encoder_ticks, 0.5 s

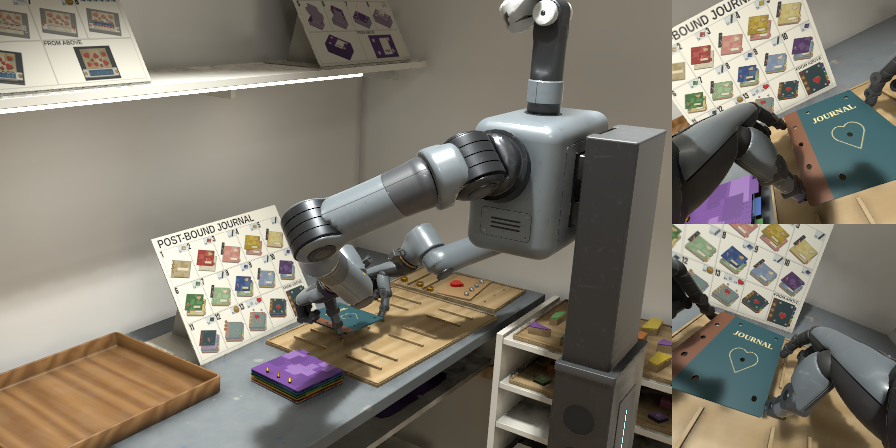R joints 13 46 -60 113 -4 -58 94, 480 -101 68, 6 26 -96, 98 -22 0, 45, tips 17 5 123, 27 89 125, 6 44 75, -13 40 67. L joints 51 53 -96 107 5 -47 115, 509 60 69, -1 -25 -97, -100 -1 1, 61, tips 16 6 124, 28 -99 126, 6 -44 75, -13 -40 67. Torso joints 777. Base. Camera -516 1480 806, 55 -79 -27, -82 -58 3
2193,2574,1364,3329,2000,1384,3122,45,17,5,123,27,89,125,6,44,75,-13,40,67,2628,2645,951,3269,2103,1513,3352,61,16,6,124,28,-99,126,6,-44,75,-13,-40,67,777,0,0,2048

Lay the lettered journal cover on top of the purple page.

2237,2368,1274,3259,1908,1239,3172,44,20,5,124,27,87,125,6,43,74,-13,40,67,2561,2858,957,3333,2010,1672,3357,60,17,7,124,28,-98,126,6,-44,73,-13,-40,65,778,0,0,2048
